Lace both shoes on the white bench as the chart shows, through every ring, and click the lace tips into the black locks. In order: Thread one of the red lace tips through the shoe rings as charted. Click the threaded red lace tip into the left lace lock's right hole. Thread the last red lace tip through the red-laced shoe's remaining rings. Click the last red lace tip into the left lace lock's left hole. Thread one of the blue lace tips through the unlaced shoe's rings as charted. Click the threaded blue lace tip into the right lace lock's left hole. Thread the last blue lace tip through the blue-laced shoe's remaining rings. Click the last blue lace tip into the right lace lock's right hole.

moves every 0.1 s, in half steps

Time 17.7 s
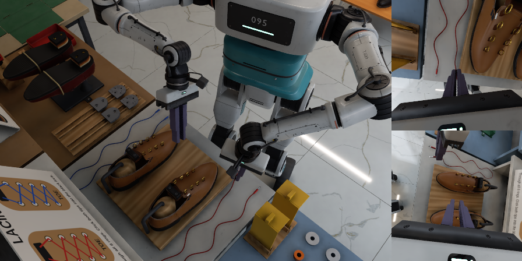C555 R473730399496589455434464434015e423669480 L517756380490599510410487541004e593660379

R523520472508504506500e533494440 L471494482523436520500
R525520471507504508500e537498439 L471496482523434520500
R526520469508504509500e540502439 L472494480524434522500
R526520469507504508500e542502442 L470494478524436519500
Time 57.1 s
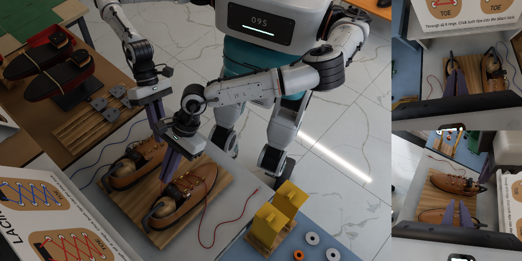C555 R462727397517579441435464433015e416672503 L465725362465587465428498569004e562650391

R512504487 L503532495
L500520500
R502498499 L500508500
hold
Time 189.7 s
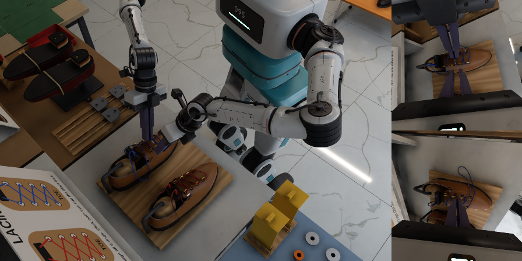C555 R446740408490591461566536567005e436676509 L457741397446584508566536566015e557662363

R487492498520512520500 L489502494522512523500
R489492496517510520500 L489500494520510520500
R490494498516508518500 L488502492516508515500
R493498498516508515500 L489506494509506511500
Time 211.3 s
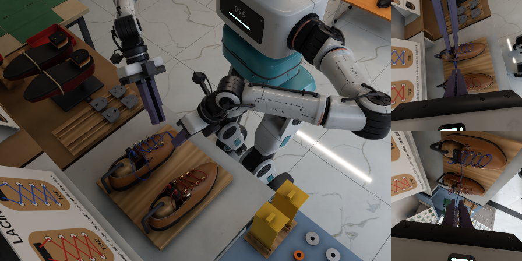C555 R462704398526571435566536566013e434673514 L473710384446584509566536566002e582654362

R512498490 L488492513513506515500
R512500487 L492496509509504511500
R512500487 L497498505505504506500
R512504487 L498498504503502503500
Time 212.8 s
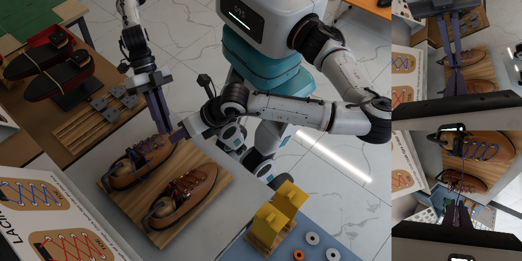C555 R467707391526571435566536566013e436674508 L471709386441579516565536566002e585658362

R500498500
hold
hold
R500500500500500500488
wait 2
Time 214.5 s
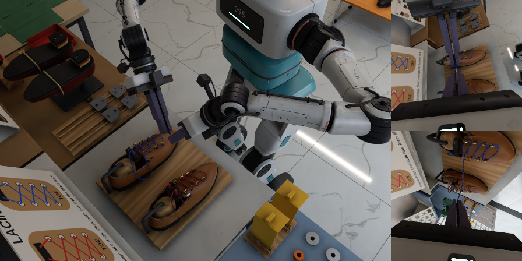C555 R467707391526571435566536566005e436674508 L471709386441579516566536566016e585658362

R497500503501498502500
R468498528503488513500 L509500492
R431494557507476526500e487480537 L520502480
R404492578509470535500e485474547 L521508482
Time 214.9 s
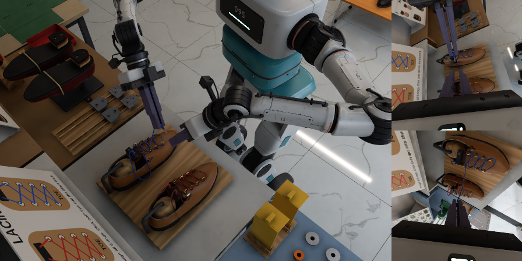C555 R459707397525575439555541573005e435672512 L474709384441579516566536566015e588659362

R390494587510466539500e487476549 L515514487
R383496591511464541500 L512524492
R380498588513462542500 L509530495
R388500576514462544500 L506530495
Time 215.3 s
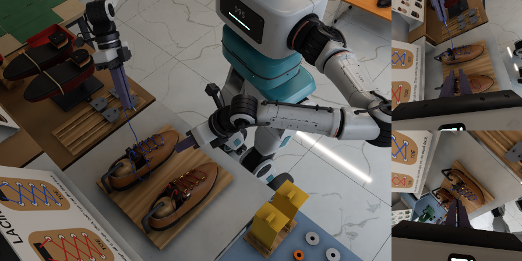C555 R434706417515586451520546586005e432668522 L476714382441579516566536566015e591662362

R401500560512464545500 L505526496e503502500
R426504530512464545500 L503518497
R452508499511464543500 L502510499
R481524463512464545500
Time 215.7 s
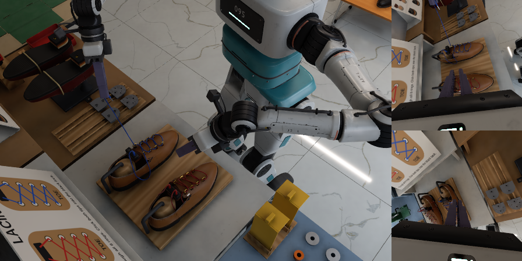C555 R417706424498592460480539590005e433664522 L477718381441579516566536566015e592662362

R503542436511462546500
R520548425510464545500e520498435
R529550427510468539500e524500437
R537542433508472533500e526500438 L495508507
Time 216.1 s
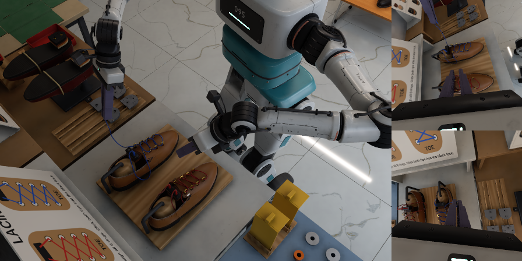C555 R420716410478591465446518582005e437663508 L477718381441579516566536566015e592663362

R542532442505474527500 L491522514
R544526446504478523500 L484534522
R542524451504482520500 L477540525
R531524465502488514500 L478532524
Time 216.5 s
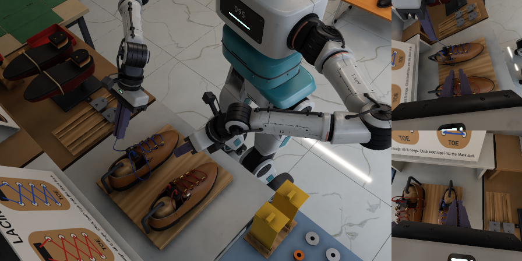C555 R429723398467588465431503572005e443664496 L474725385441579516566536566015e587663361

R518528481501494507500 L484518519
R508530493 L488508513
R500528497 L491504508
R499518498 L495500504
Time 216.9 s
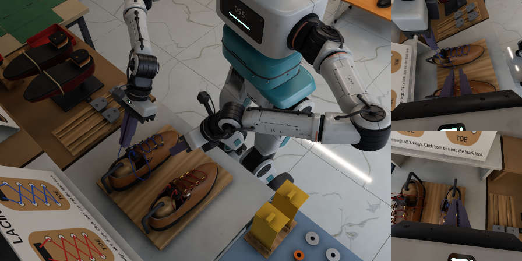C555 R432729395465587464429500570005e444667493 L471728389441579516566536566015e583663361

hold
R501500502
hold
hold
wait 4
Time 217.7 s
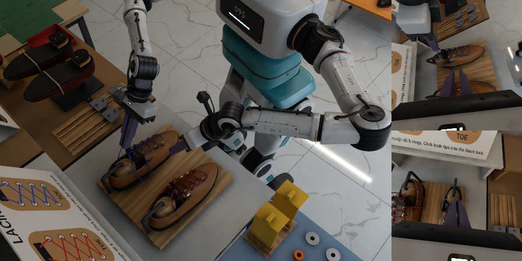C555 R432730395465587464429500570005e444668493 L471727389441579516566536566015e583663361

R500504500
R500510500
R500512500
R500510497
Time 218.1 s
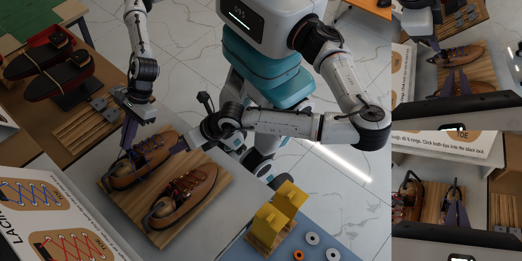C555 R432731395465587464429500570005e444669493 L471727389441579516566536566015e583663361

R502506499
hold
hold
hold
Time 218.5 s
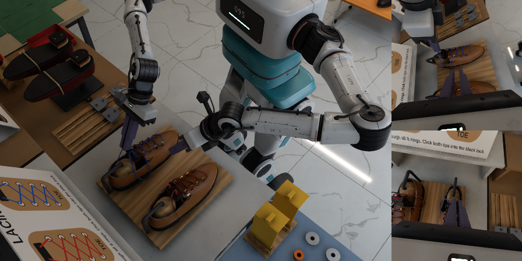C555 R431732395465586464429500570005e444669493 L471727389441579516566536566015e583663361

hold
R500510500
R500516500
R500518500
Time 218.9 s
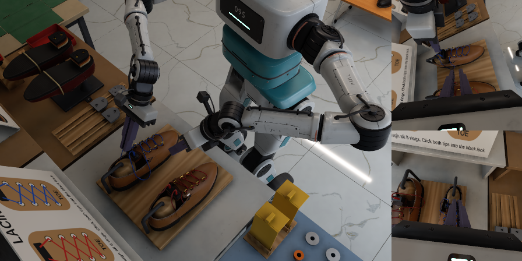C555 R431733395465586464429500570005e444670493 L471727389441579516566536566015e583663361

R500518500
R500520500e502502496
R500518500
hold
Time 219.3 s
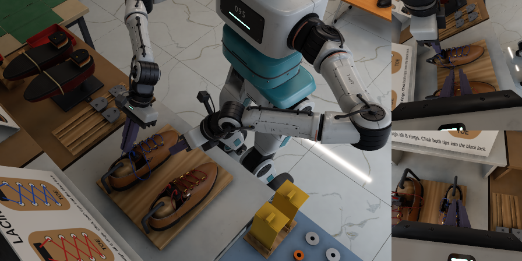C555 R431735395465586464429500570005e444670493 L471727389441579516566536566015e583663361

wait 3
R500508500
R500502500
R500500500
R500498500
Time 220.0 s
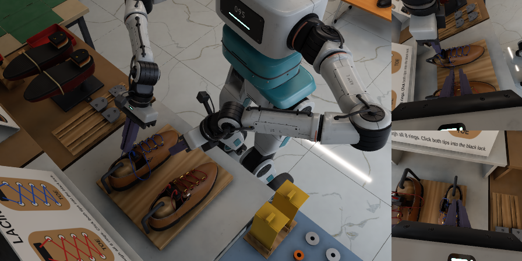C555 R431735395465587464429500570005e444670493 L471727389441579516566536566015e583663361

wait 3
R500498500500500500514
R500498500500500500510
hold
hold
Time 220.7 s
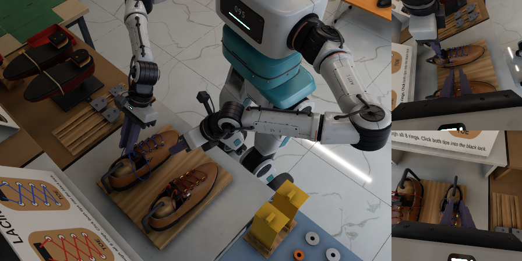C555 R431734395465587464429500570019e444670493 L471727389441579516566536566015e583663361

hold
hold
R503494503
R507482508
R509470513
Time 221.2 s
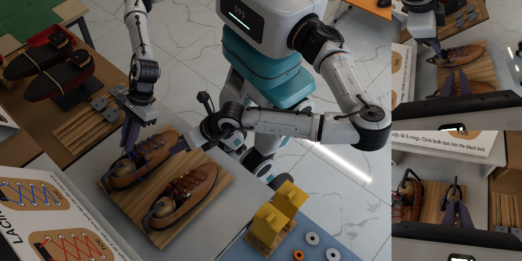C555 R432733395465587464429500570015e444669494 L471727389441579516566536566015e583663361

R510462518
R505454527
R497448537
R492456531
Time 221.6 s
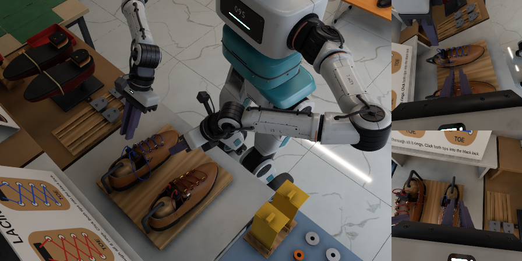C555 R433722401465587464429500570015e441664499 L471727389441579516566536566015e583663361

R496480514
hold
hold
hold
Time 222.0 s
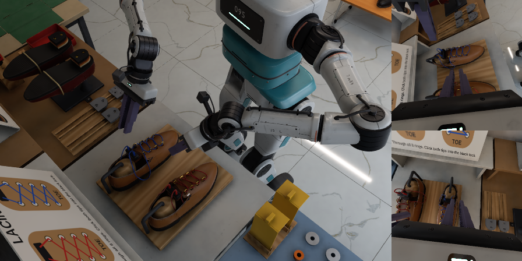C555 R433720403465587464429500570015e440662501 L471727389441579516566536566015e583663361

hold
R510480515500500500540e498480513 L517472504499500498540
R522458531500500500540 L535444510499500498540e538482507
R528442542498500501540 L547426515500500500540
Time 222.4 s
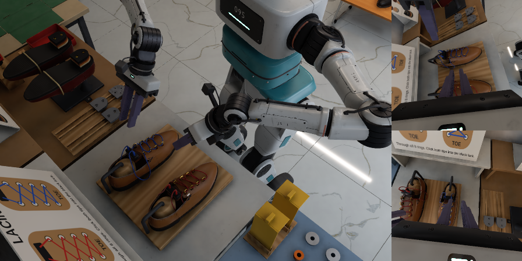C555 R436714408465587464429500570038e440659503 L476719390441579515566536566027e587661361

R530440543500500500533 L549424513500500500540
R527446540 L543432510502500499522
R522456531 L535444510
R513476518 L519468507
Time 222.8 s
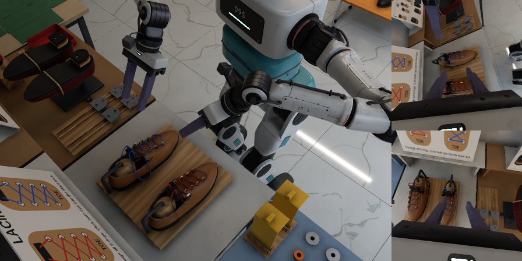C555 R441703416465586464429501570060e439652510 L484705392441579515565536567060e596660364

hold
L500500500
hold
R500500500
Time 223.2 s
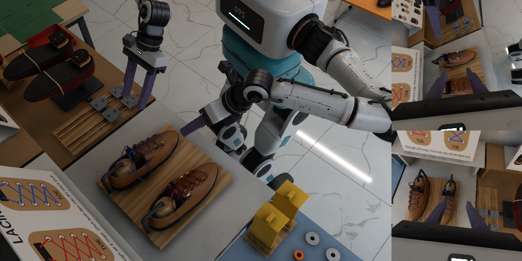C555 R441702416465587464429500570060e439652510 L485705392441579516566536567060e597660364

hold
R500500500
hold
hold
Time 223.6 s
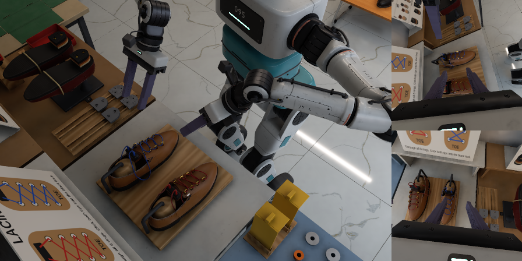C555 R441702416465587464429500570060e439652510 L485705392441579516566536567060e597660364

hold
hold
hold
hold
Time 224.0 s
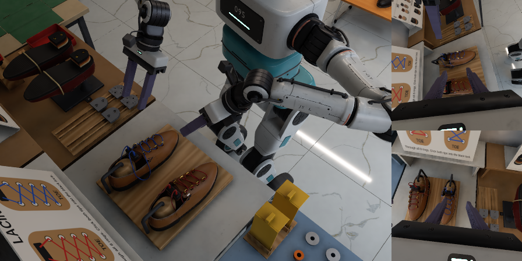C555 R441702416465587464429500570060e439652510 L485705392441579516566536567060e597660364

done
